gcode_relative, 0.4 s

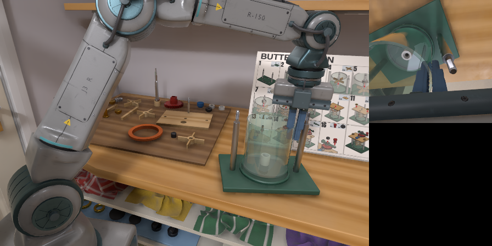R 289 -484 129, -1 0 -100, -20 -98 0, 5. Base. Camera -259 -333 390, 89 17 -42, 19 -98 0

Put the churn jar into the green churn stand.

G91 G1 X0.2 Y0.2 Z-11.5 A0.0 B0.0 C0.0 S0.0
